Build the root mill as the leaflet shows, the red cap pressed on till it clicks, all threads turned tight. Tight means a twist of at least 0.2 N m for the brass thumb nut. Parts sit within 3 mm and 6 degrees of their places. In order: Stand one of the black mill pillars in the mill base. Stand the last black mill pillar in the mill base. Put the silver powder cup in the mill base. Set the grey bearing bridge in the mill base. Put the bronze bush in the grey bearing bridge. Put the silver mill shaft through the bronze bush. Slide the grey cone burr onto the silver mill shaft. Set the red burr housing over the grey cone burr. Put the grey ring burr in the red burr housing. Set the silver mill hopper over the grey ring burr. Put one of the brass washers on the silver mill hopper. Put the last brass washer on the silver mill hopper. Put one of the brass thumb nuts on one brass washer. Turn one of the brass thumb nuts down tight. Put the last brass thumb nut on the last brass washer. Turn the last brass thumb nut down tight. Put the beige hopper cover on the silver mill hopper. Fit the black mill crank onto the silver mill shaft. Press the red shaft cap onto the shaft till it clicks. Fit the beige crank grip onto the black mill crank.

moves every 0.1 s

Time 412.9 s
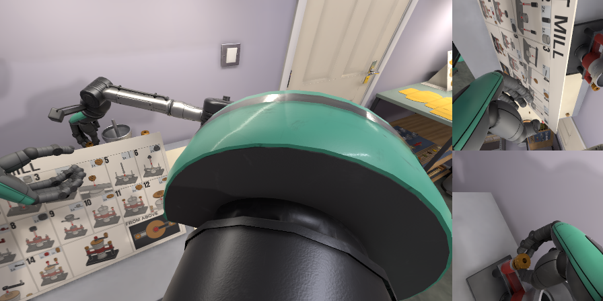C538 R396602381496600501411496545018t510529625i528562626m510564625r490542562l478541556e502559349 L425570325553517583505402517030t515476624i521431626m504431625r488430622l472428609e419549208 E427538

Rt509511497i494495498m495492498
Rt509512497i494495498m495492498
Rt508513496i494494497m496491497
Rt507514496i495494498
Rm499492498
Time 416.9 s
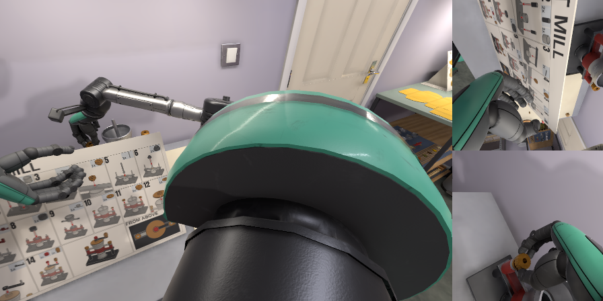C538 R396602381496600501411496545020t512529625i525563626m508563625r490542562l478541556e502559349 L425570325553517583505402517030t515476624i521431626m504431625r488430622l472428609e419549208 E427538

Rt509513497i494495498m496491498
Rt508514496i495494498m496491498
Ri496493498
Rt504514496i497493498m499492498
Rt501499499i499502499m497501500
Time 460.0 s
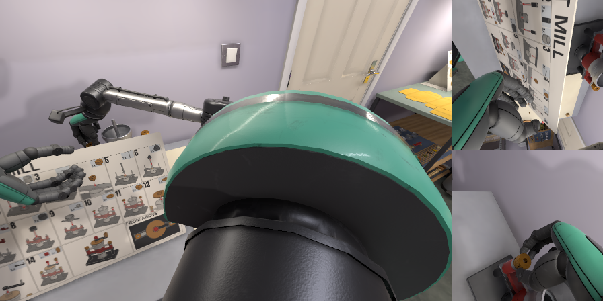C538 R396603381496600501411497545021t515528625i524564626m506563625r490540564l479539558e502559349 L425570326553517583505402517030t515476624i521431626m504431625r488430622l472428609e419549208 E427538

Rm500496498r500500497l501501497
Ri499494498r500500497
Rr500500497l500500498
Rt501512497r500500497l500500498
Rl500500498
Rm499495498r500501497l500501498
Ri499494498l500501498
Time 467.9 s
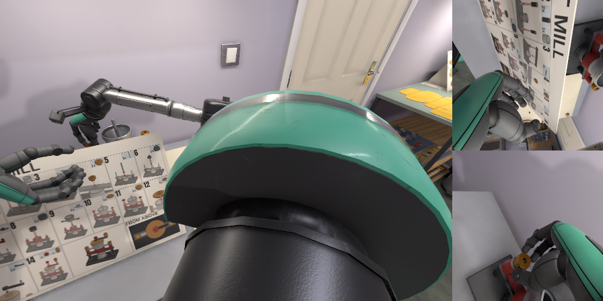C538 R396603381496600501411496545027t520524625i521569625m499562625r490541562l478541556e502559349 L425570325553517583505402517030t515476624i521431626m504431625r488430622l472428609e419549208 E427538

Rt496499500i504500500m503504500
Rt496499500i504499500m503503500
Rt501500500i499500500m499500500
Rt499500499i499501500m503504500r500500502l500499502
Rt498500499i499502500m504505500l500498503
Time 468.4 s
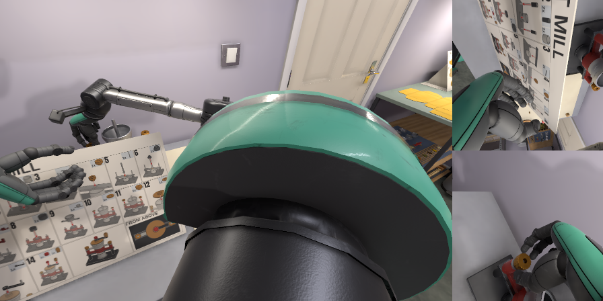C538 R396603381496600501411496545030t517524625i523569625m503567625r490541563l478540557e502559349 L425570326553517583505402517030t515476624i521431626m504431625r488430622l472428609e419549208 E427538

Rm504504500r500500502
R500500500500498500500t499498500i500503500m502504500r500500502
R500499500500495500500i500502500l501500501
R500499500500491500500t500498500
R499499500501489499500r500499501
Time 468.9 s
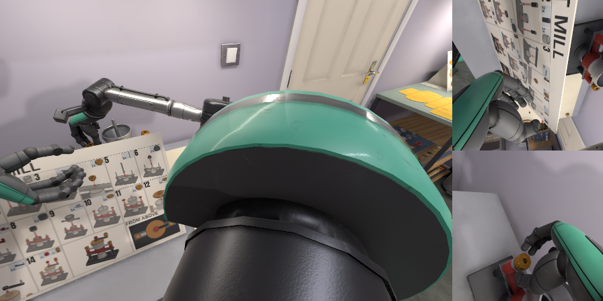C538 R396603381497600500407497537036t515522624i524572625m506573625r490541565l479539560e502559349 L425570326553517583505402517030t515476624i521431626m504431625r488430622l472428609e419549208 E427538

R499499500501490499500
R499499499500492499500
hold
hold
hold
R501499500t500505500i500495500m500495500
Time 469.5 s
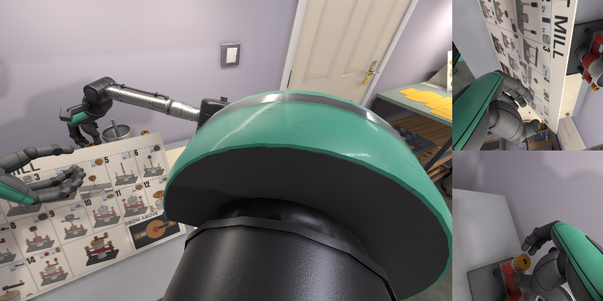C538 R395603381498600501404498528036t515522624i524572625m506572625r490540566l479539560e500559349 L425570326553517583505402517030t515476624i521431626m504431625r488430622l472428609e419549208 E427538

hold
R501499500500500499500i500495500m500495500
Rt500503500i500495500m500495500
Rt500503500i500495500m500495500
Rt500504500i500495500m500495500
Rt500499500i500501500m500495500
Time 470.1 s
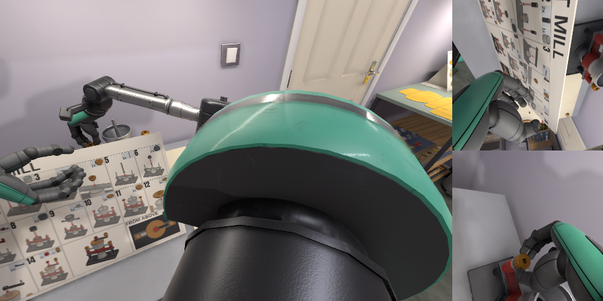C538 R396602381499600501404499528022t515527625i524564626m506563626r490540566l479539560e500559349 L425570326553517583505402517030t515476624i521431626m504431625r488430622l472428609e419549208 E427538

R500500499500501500500t501505499i499496499m500498499
R500500499500506500500t502517495i499491497m500494497r500501498l500500498
R500500499500512500500t502522493i498488496m500492495r500500497
R500500499500516501500r500500497l501500497
R500499500500517501500t504522493i498488496m499491496r500500497
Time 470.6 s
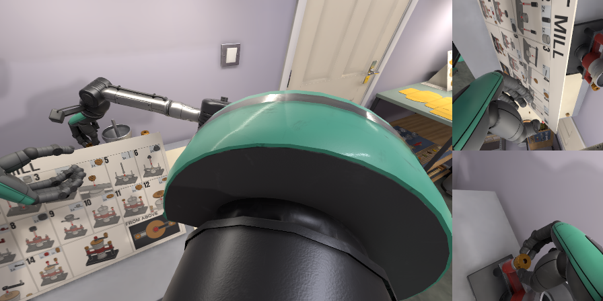C538 R396603381498600501410498544019t512529624i524563625m507562624r490540563l479539557e501559349 L425570325553517583505402517030t515476624i521431626m504431625r488430622l472428609e419549208 E427538

R500499500501516500500t506520494i499489497m499491497r500500497l501501497
R500499500501516499500t507523492i498488496m499490496r500500497
R500499500500516500500t509526491i497487496m500489496r500500497l500500498
R500499500500517500500t510529489i497486495m500488495r500501497l500500498
R500500500500517500500l500500498
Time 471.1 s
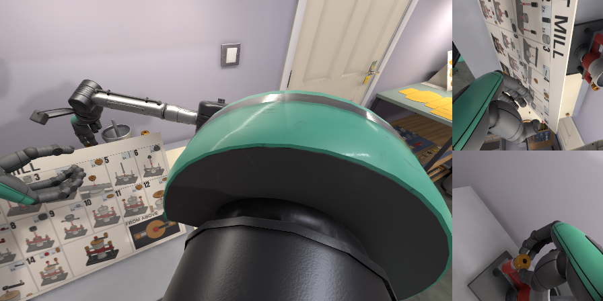C538 R396603381498600501427498568018t510529623i525562625m507562625r490541558l479540553e499560348 L425570326553517583505402517030t515476624i521431626m504431625r488430622l472428609e419549208 E427538

R499500500500517500500t511529489r500501498l500501498
R499499500500516500500i496486495
R499499500500515499500
R499500500500510499500t513529489m498487494r499501499l500501499
hold
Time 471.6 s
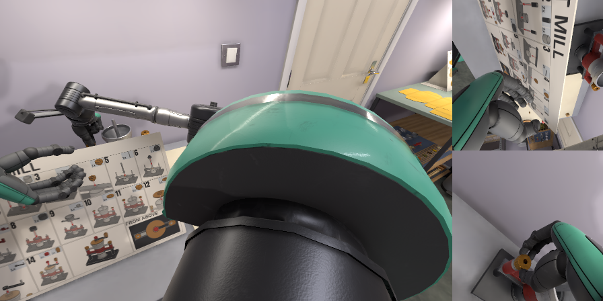C538 R396603381499600501444498583018t511529624i524562625m506562625r490542557l478541551e495561347 L425570326553517583505402517030t515476624i521431626m504431625r488430622l472428609e419549208 E427538

Rt514530488m499487494r500501499
R501500501500501500500
hold
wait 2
Rt506516496i499493498m500493498
Rt499500500i500499500m500499500
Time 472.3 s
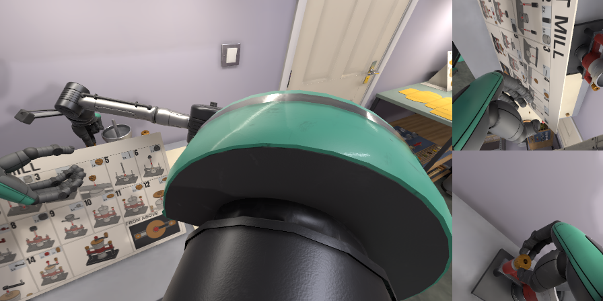C538 R396603381499600501444498583019t513528624i524562625m506562625r490542556l478542551e495561347 L425570326553517583505402517030t515476624i521431626m504431625r488430622l472428609e419549208 E427538

Rt500499500i500501500m500501500
Rt500499500i499502500m500502500
Rt501499500i499502500m500502500
Rt501498500i500503500m500503500
Rt502494500i500508500m500508500r500500503l500500502
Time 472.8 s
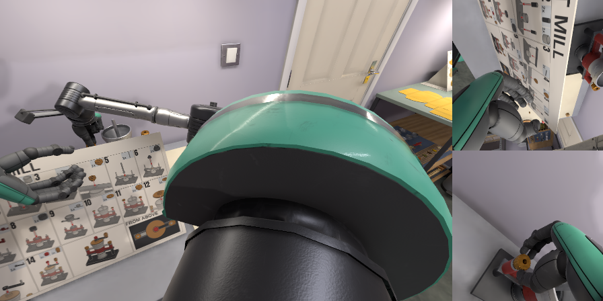C538 R396603381499600501445498583025t513525624i523565626m506565625r490542556l478542551e495561347 L425570326553517583505402517030t515476624i521431626m504431625r488430622l472428609e419549208 E427538

Rr500499504l500499503
Rt501497500r500497504l501498506
Rt501500500i500501500r500499505
Rr500500504l500500503
Rr500501503l500500502
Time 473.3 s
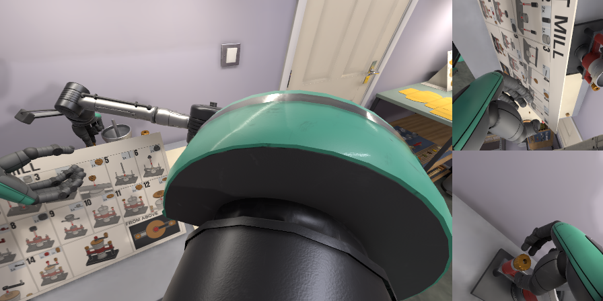C538 R396603381499600501445498583037t515521624i524572626m506572625r490540563l479540557e495561347 L425570326553517583505402517030t515476624i521431626m504431625r488430622l472428609e419549208 E427538

Rr500500502
Rr500500502
R500499500500499500500l500500501
R500499500500497500500r500500501
R500499500500493500500
R500499500500489500500
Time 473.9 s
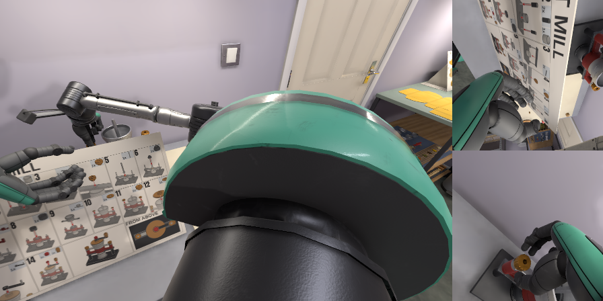C538 R396602381499600501439498579036t515521624i524572626m506572625r490541566l478540559e496561347 L425570326553517583505402517030t515476624i521431626m504431625r488430622l472428609e419549208 E427538

R500499500500485500500l501499500
R500500499500483500500
R501500500500482500500e510495504
R501499500500481501500
R500499500500481501500
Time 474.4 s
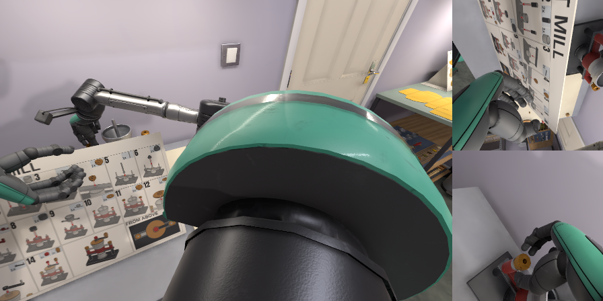C538 R396602381499600502418498556036t515521624i524572626m506572625r490540566l479539559e500560349 L425570326553517583505402517030t515476624i521431626m504431625r488430622l472428609e419549208 E427538

R500499500500481500500
R500500500499482500500
R500499500499484500500
R500500500500487500500
R500499500500490500500
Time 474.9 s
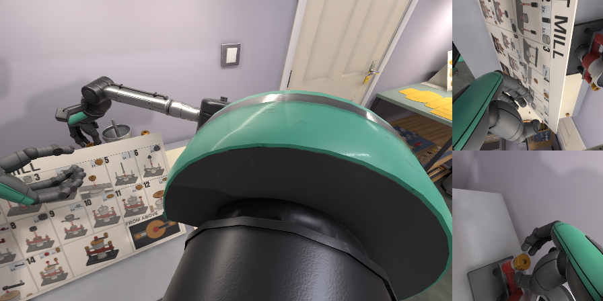C538 R396603381499600501405498531036t515521624i524572626m506572625r490540566l479539559e500559349 L425571326553517583505402517030t515476624i521431626m504431625r488430622l472428609e419549208 E427538

hold
R500499499500498500500
R500500499
hold
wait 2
Rt500505500i500494500m500495500
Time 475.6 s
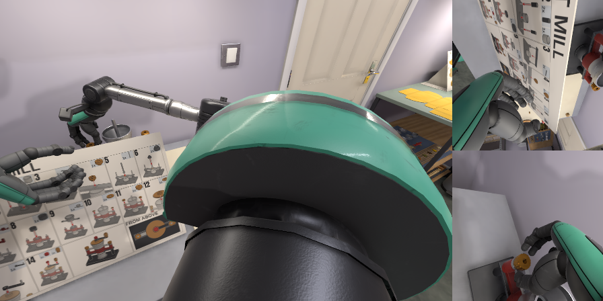C538 R396603381499600501404499528036t515521624i524572626m506572625r490540566l479539559e500559349 L425571326553517583505402517030t515476624i521431626m504431625r488430622l472428609e419549208 E427538

R500500500
Rt500505500i500494500m500495500
R500500500500500501500t500504500i500494500m501495500
Rt500504500i500494500m501495500
Rt500499500i500496500m500495500
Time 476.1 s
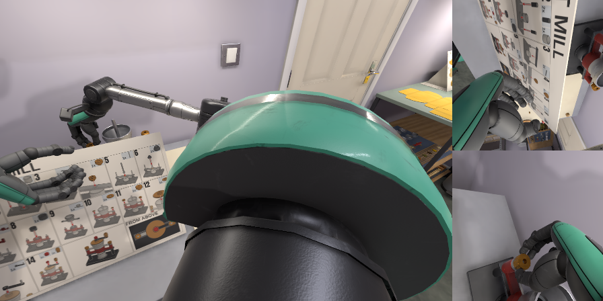C538 R396603381498600501404498528023t515526625i524564626m507563626r490540566l479539559e500559349 L425570326553517583505402517030t515476624i521431626m504431625r488430622l472428609e419549208 E427538

Ri500499499m500495500
R500500500499501500500t500507499i499495499m500498499
R500500499500507500500t502520495i498490497m499494497r500500498l500501498
R501499499500513500500t502525492i498488496m499492495r500500497l500500497
R501499500500516500500
R500499500500516500500t504522493i498487496m500490496r500500497l501500498
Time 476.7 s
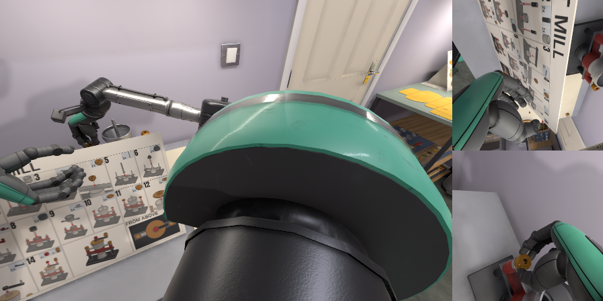C538 R396603381498600500409498542019t513529624i524562626m506562625r491540563l479539557e501559349 L425570326553517583505402517030t515476624i521431626m504431625r488430622l472428609e419549208 E427538

R500499501500516500500r500500497l501501498
R500499501500516500500t507524492i498486495m499488495l501501498
R500499501500517499500t508527490i497485495m499486494r499500497l500500498
R500499501501517499500t510530488i497485494m499485493l500500498
R500499500501516500500r500501497l500500498e494499499
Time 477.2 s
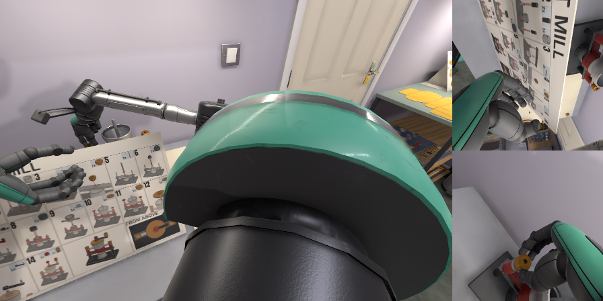C538 R396603381499600501425498566017t510529624i525561626m506560624r490540559l479540553e499560348 L425570326553517583505402517030t515476624i521431626m504431625r488430622l472428609e419549208 E427538

R500499499500516500500t511530489i496484494m500489495l500501498
R500499499500517500500t512530489i496483494r500501498
R499499499500516500500
R499499499500510500500t515530488m499488494r499501499l500501499
hold
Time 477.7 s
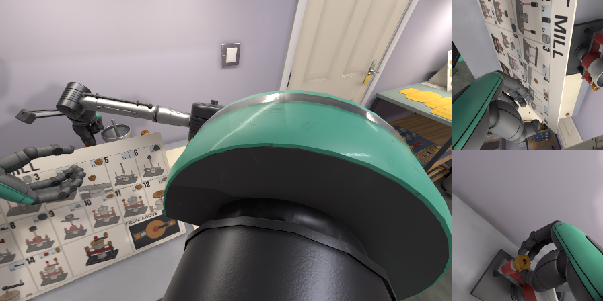C538 R396603381498600501444498583015t508530623i526560626m507560625r490542556l479541551e496561347 L425570326553517583505402517030t515476624i521431626m504431625r488430622l472428609e419549208 E427538

Rt518530488i495484493r500502499
hold
hold
Rt510516496i498491497m500494498
Rt499500500i501500500m500500501r500499500
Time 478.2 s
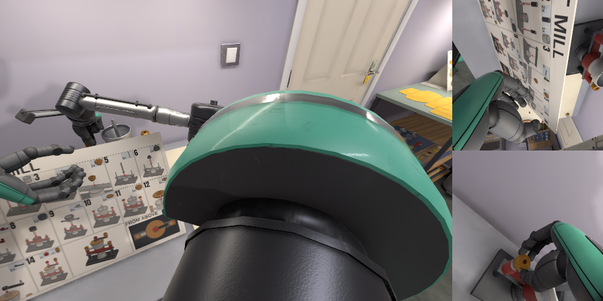C538 R396603381498600501445498583017t508529624i526561626m506560625r490543556l478542551e495561347 L425570325553517583505402517030t515476624i521431626m504431625r488430622l472428609e419549208 E427538

Rt500499500i501501500m500501500
Rt500499500i500502500m500501499
Rt501499500i500502500m500502499
Rt501498500i500503500m500503500
Rt505493500i499509500m500509500r500499502l500498502
Rt508492500i498509499m500510500r500498506l500498505
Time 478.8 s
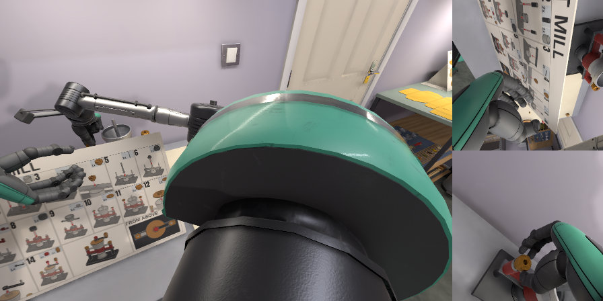C538 R395602381498600501445498583027t508524624i526566626m506566625r490542556l478541551e495561347 L425570326553517583505402517030t515476624i521431626m504431625r488430622l472428609e419549208 E427538

Rt506496501i498506500m500506501
R501500500
Rt501502500r500500502l501500502
Rr500500502
Rt501501500r500500502l500500502
Rr500500502l500500502
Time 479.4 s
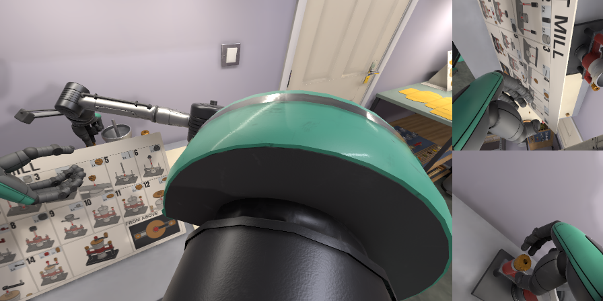C538 R396603381498600501445498583036t515521624i524572626m506572626r490540564l478539557e495561347 L425570326553517583505402517030t515476624i521431626m504431625r488430622l472428609e419549208 E427538

Rr500500502
Rr500500502l500500502
hold
R500499500500499500500
R500499500500497500500
R500499500500493500500l501500500
R500500500500489500500
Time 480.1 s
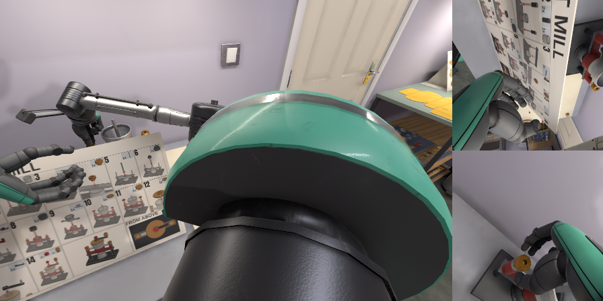C538 R396602381498600501441498581036t515521624i524572626m506572626r490540566l478539560e496561347 L425570326553517583505402517030t515476624i521431626m504431625r488430622l472428609e419549208 E427538

R501500500500485500500
R501500500500483500500
R501499500500482500500
R500499500500481500500
R500499500500481500500
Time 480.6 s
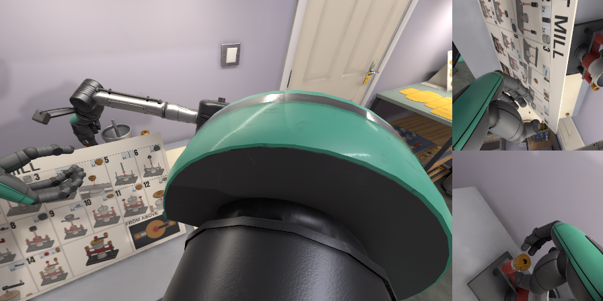C538 R396602381499600501420498559036t515521624i524572626m506572626r490540566l479539560e500559349 L425570325553517583505402517030t515476624i521431626m504431625r488430622l472428609e419549208 E427538

R500500500500481500500
R500500500500482500500
R500499500499484500500
R500499500499487500500
R500499500500491501500
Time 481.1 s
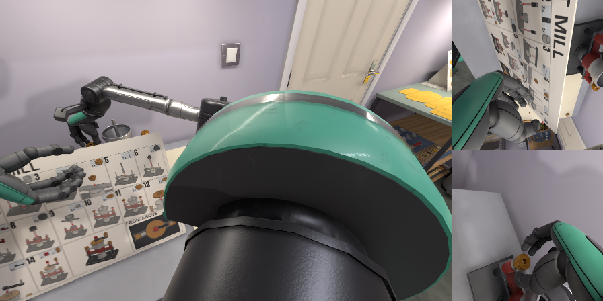C538 R396602381499600500406499533036t515521624i524572626m506572626r490540566l479539560e500559349 L425570325553517583505402517030t515476624i521431626m504431625r488430622l472428609e419549208 E427538

R500500500500495501500
R501500499500498500500
hold
hold
R500500500
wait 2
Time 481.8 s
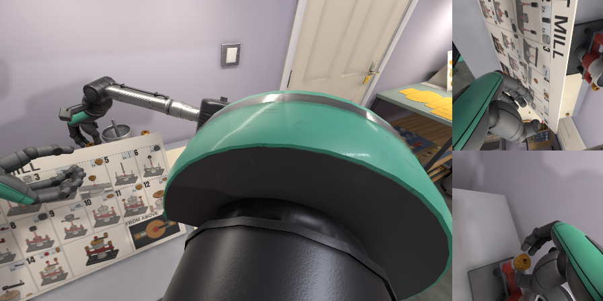C538 R396603381498600500404498528036t515521624i524572626m506572626r490540566l479539560e500559349 L425570326553517583505402517030t515476624i521431626m504431625r488430622l472428609e419549208 E427538

R500499500t500505500i500494500m500494500
hold
Rt500505500i500494500m500494500
Rt500505500i500494500m500494500
Rt500500499i500494500m500494500
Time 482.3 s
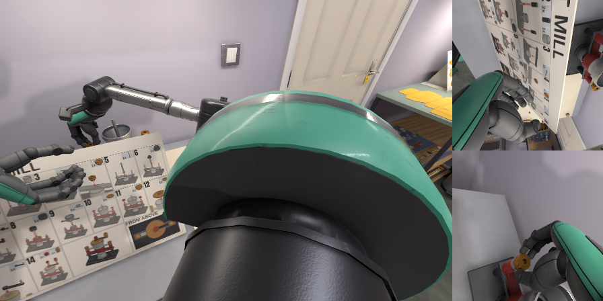C538 R396602381498600500404498529023t515526625i524564626m506563626r490540566l479539560e500559349 L425570326553517583505402517030t515476624i521431626m504431625r488430622l472428609e419549208 E427538

Rt500499500i500493500m500494500
Rt500507499i499496499m500497499
R500500499t502520495i498492497m500493496r500500498l500500498
R500500499500506500500t503530490i497488495m499489494r500500497
R500499499500512500500t503532488i498485494m499487493l500500497
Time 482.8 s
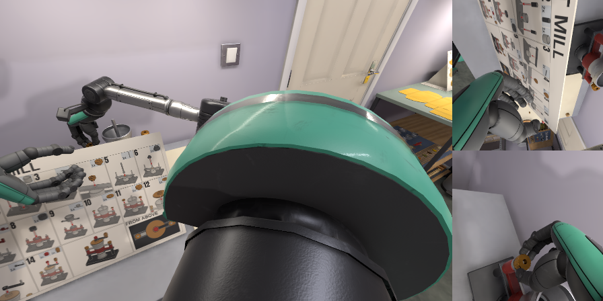C538 R395603381498600500406498534019t514528624i523562626m506561625r490540564l479539558e500559349 L425570325553517583505402517030t515476624i521431626m504431625r488430622l472428609e419549208 E427538

R500499500501516500500i498484494r500500497
R500499500501516500500r500500497l501501498
R500499500500516500500t506531489m500486494r500500497l501501498e499496501
R500499501500516500500r500500497l500501498
R500499501500517500500t510531488i496486495m499485493l500500498
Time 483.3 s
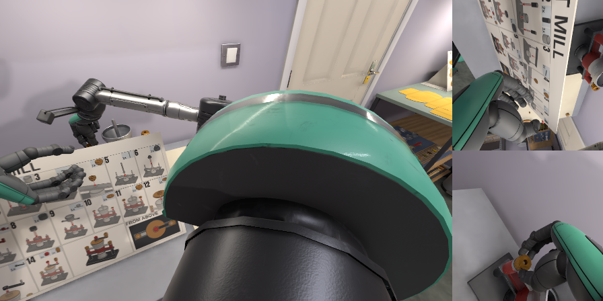C538 R395603381498600501419498559018t510528624i525560625m507562625r491540559l479541554e500558349 L425570326553517583505402517030t515476624i521431626m504431625r488430622l472428609e419549208 E427538

R500499500500517500500r500501497l500500498
R500499501500517500500
R501499501501517500500t514531489r499501498l500501498
R501499501501517500500
R501499501500516499500t515531488r499501499
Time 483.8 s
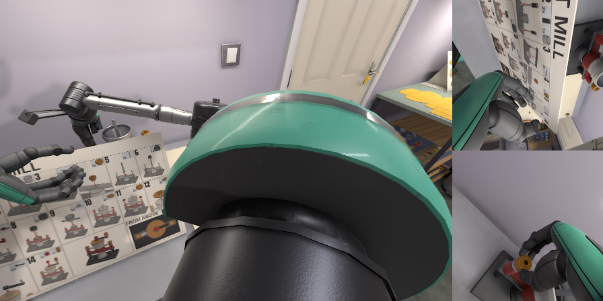C538 R395602381498600502439498579018t508528624i524560625m506562626r490541557l478541552e497560348 L425570326553517583505402517030t515476624i521431626m504431625r488430622l472428609e420549208 E427538

R501499501500510499500
Rt517531488r500502499
hold
R501499501500501500500
hold
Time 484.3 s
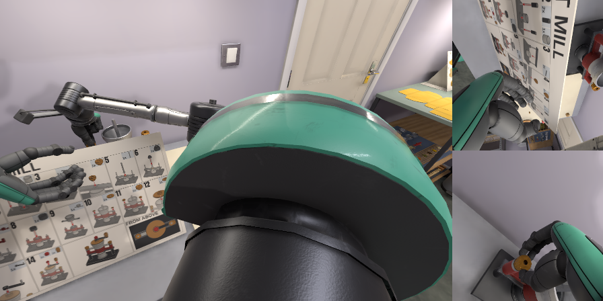C538 R395602381499600502444498583018t510528624i524561626m506562625r490543556l478541551e495560347 L425570326553517583505402517030t515476624i521431626m504431625r488430622l472428609e419549208 E427538

Rt517532487
Ri497484494m499488494
R498500498i497483493m500491496
R499500500
hold
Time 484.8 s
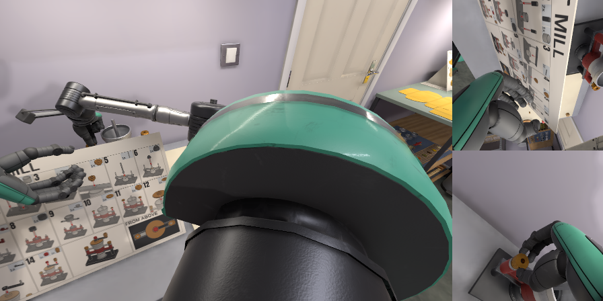C538 R396602382499600502445498583017t515528624i524562626m506557624r490543556l478541551e495560347 L425570326553517583505402517030t515476624i521431626m504431625r488430622l472428609e419549208 E427538

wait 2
Rt510527490i497485494m499493497
R497500497t504512497i499493498m500497499
R496500496t500499500i500501500m500501500
Ri500501500
R496500497t501499500i500502500m500502500
